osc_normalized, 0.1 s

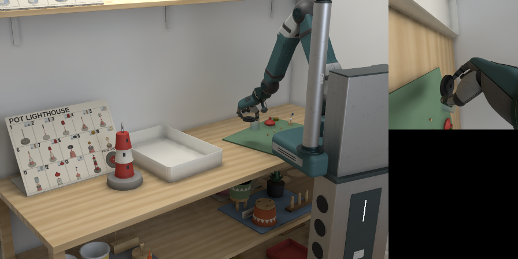R 545 49 143, 36 -39 -85, 74 68 0, 35, tips 15 12 124, 15 79 125, 7 44 63. Base. Camera -1275 1140 833, 86 -39 -33, -41 -91 0

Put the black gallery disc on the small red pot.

[-0.012, 0.145, 0.036, 0.007, 0.004, 0.071, 0.58, 0.000, 0.000, 0.000, 0.000, 0.000, 0.000, 0.000, 0.000, 0.000, 0.000, 0.000, 0.000]
